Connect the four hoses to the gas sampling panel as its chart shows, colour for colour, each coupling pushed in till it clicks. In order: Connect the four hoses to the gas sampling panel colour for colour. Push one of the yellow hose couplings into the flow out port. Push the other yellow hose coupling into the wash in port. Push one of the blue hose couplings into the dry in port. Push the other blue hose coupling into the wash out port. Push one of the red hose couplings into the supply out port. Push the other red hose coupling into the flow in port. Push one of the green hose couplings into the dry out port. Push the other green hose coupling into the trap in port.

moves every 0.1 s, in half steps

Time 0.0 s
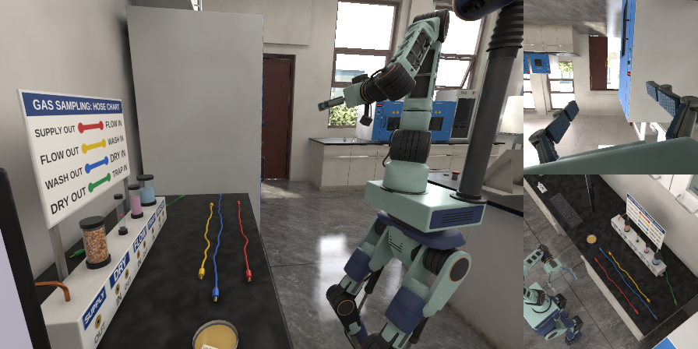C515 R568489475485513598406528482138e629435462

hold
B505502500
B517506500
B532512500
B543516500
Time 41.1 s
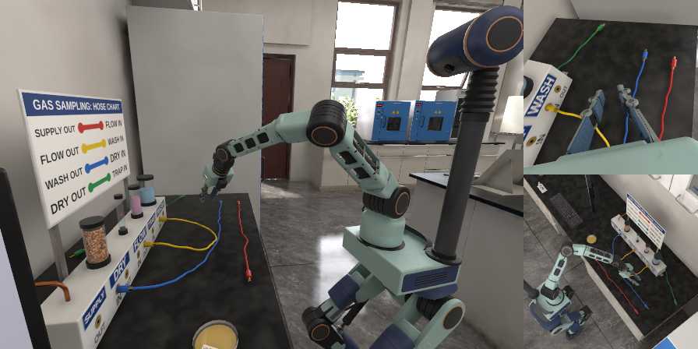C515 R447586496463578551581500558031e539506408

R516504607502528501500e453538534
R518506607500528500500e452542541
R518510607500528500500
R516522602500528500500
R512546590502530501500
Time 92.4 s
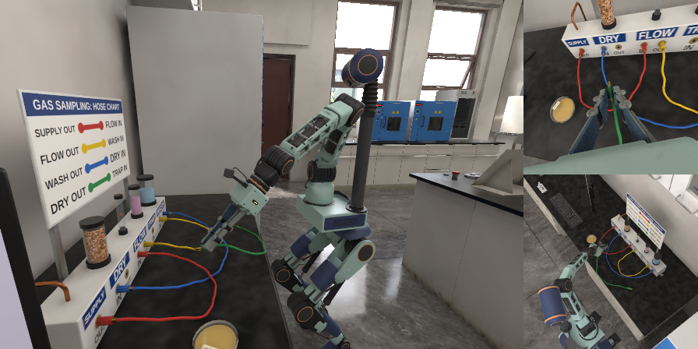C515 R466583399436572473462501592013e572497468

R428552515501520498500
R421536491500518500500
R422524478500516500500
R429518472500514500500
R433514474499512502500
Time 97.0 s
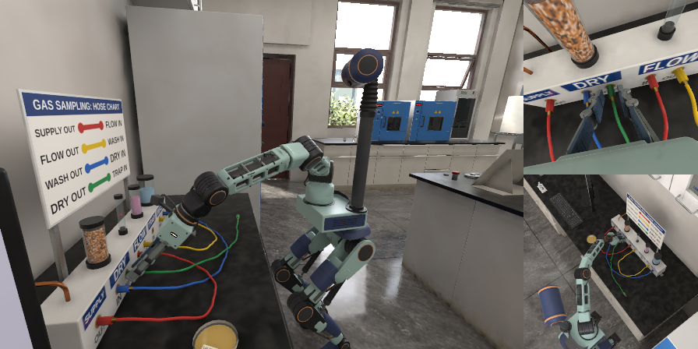C515 R421596390433573490485501599032e536532451

R516454504500502500500
R528434516500506500500
R538430533501514498500
R543452557501524498500
R544486577501532498500
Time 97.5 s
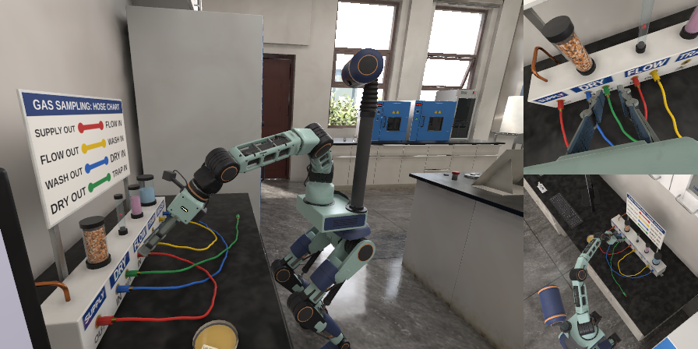C515 R429581397433574496495501600032e545521453

R545502588499538497500e563482494
R545504588499538497500e557490494
R545506588501540498500e549490497
R543506590501538498500e543492496
R543506588501538498500e538496497
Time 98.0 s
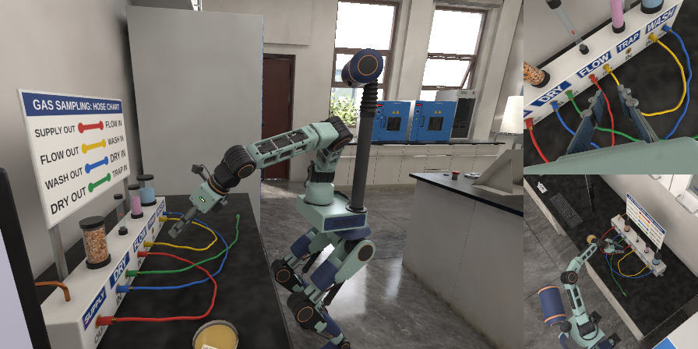C515 R441582421436575517529502596032e561516452

R543506588501540498500
R544506590501540498500
R545506588499538497500
R544506586499538497500
R543506588501540498500
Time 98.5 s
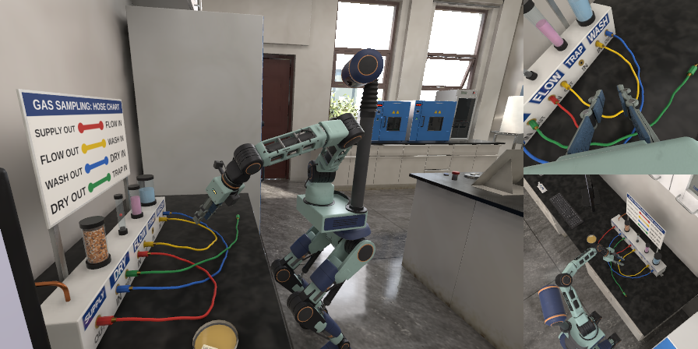C515 R453584445447576537560503580032e569513453

R545506588501540498500
R545506588501538498500
R543506588499538497500
R544506586499538497500
R545506588502538496500
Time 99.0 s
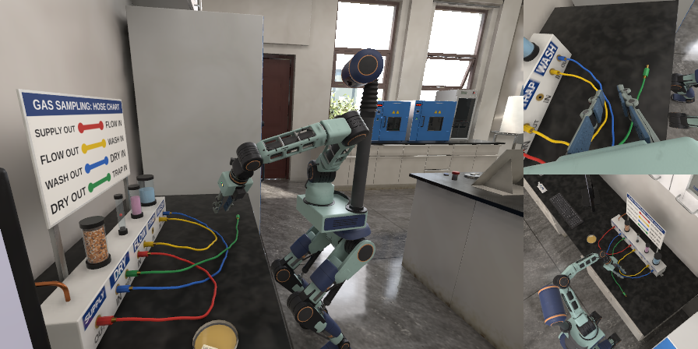C515 R466586469465578552584503554032e573511455

R544508586502538496500
R539516582499540497500
R534526573499538497500
R525542560501538498500e472528479
R515554546501534498500e461538475
